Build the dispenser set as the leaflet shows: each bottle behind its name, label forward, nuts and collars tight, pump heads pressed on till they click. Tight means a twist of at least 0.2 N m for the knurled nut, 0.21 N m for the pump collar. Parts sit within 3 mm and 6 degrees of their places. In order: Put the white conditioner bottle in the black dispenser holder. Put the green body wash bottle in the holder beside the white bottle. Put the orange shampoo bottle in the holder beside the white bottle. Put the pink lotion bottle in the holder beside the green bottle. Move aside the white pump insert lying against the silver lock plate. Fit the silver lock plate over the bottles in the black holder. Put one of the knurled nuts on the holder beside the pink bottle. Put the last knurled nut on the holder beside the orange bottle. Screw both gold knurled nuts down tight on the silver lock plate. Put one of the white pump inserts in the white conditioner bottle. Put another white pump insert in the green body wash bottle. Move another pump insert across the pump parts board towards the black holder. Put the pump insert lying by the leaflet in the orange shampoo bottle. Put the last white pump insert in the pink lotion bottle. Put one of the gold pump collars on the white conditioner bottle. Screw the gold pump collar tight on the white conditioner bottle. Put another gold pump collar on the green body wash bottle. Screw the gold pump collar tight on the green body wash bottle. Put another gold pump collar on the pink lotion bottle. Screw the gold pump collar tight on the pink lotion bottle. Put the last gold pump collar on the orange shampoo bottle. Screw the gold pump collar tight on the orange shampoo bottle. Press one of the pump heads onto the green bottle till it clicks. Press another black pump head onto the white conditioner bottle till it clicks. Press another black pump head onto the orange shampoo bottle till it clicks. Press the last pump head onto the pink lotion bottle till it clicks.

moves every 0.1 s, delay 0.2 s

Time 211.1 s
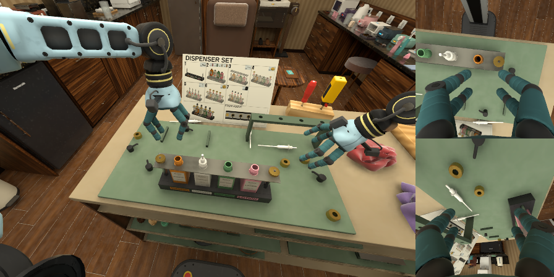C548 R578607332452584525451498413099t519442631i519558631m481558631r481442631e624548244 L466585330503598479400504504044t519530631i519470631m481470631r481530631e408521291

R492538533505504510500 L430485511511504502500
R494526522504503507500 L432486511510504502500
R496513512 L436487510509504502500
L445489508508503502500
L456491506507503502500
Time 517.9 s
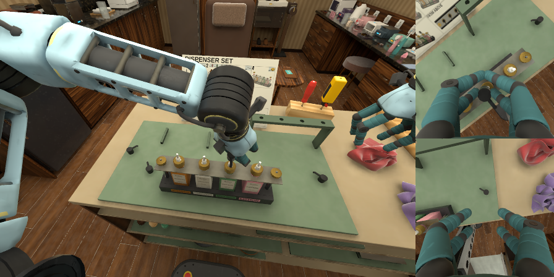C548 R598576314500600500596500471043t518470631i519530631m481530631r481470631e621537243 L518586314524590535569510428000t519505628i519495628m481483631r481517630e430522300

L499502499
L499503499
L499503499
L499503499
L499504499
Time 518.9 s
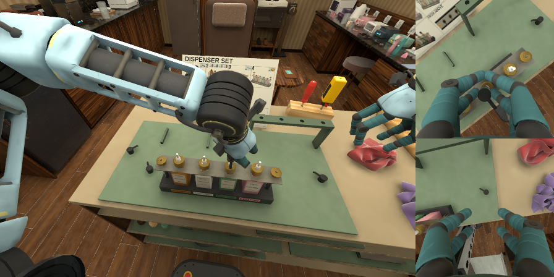C548 R598576314500600500596500471043t518470631i519530631m481530631r481470631e621537243 L518586314524590536569511428000t519505628i519495628m481483631r481517630e430522300

hold
L499498499
L499497499
hold
hold
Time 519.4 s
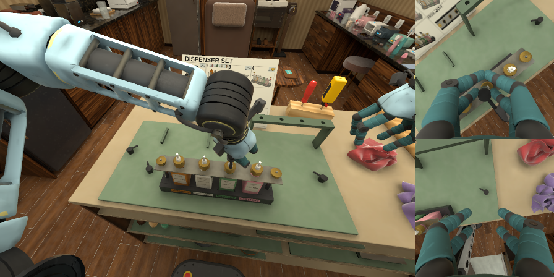C548 R598576314500600500596500471043t518470631i519530631m481530631r481470631e621537243 L518586314524590536569511428000t519505628i519495628m481483631r481517630e430522300

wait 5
L499499500
L500499501
L501500501
L500501501
L499502500
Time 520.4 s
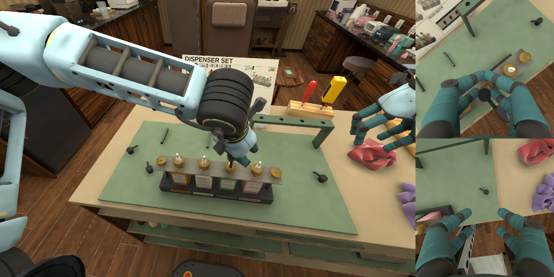C548 R598576314500600500596500471043t518470631i519530631m481530631r481470631e621537243 L518586314524590536569511428000t519505628i519495628m481483631r481517630e430522300

L499502499
L499503499
L499503499
L499504499
L499500499
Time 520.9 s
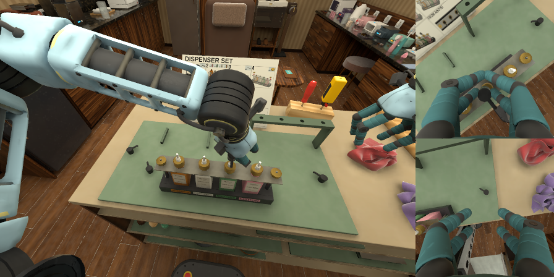C548 R598576314500600500596500471043t518470631i519530631m481530631r481470631e621537243 L518586314524590536569511428000t519505628i519495628m481483631r481517630e430522300

hold
hold
hold
hold
hold
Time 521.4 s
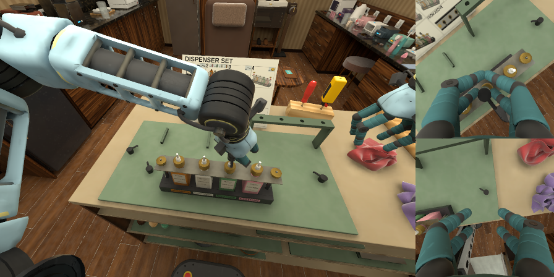C548 R598576314500600500596500471043t518470631i519530631m481530631r481470631e621537243 L518586314524590536569511428000t519505628i519495628m481483631r481517630e430522300

hold
L498498499
L498497499
L499497499500500499500
hold
hold
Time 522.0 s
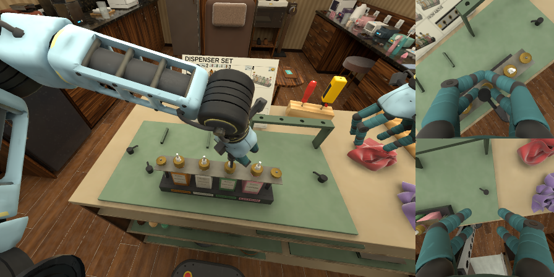C548 R598576314500600500596500471043t518470631i519530631m481530631r481470631e621537243 L518586314524590536569511428000t519505628i519495628m481483631r481517630e430522300

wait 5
L498499498
L497499497
L497500497
L498502498
L499503498
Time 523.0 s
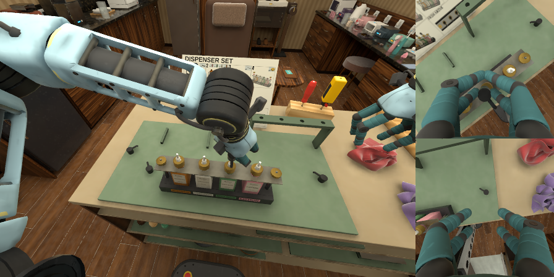C548 R598576314500600500596500471043t518470631i519530631m481530631r481470631e621537243 L518586314525590536569510428000t519505628i519495628m481483631r481517630e429522300

L499503499
L499503499
L499503499
L498504499
L499499499
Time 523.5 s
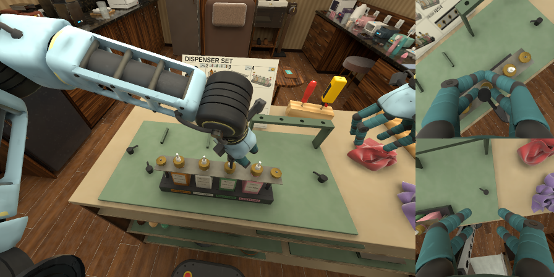C548 R598576314500600500596500471043t518470631i519530631m481530631r481470631e621537243 L518587314525590536569510428000t519505628i519495628m481483631r481517630e429522300

hold
hold
hold
L498500499
hold
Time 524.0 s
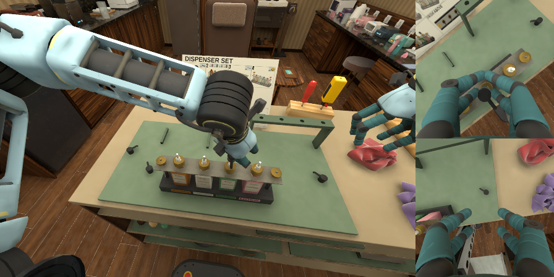C548 R598576314500600500596500471043t518470631i519530631m481530631r481470631e621537243 L518586314525590536569510428000t519505628i519495628m481483631r481517630e430522300

hold
L499498499
L499497499
hold
hold
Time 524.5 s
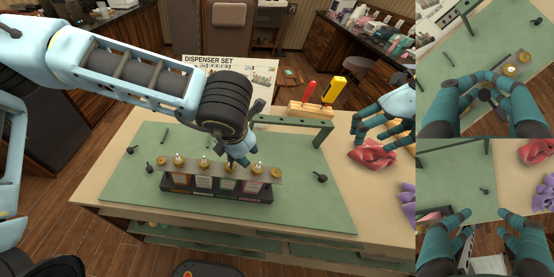C548 R598576314500600500596500471043t518470631i519530631m481530631r481470631e621537243 L518586314525590536569510428000t519505628i519495628m481483631r481517630e429522300

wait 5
L499499499
L500499500
L500500500499500501500
L500501500
L499502500
L499502499
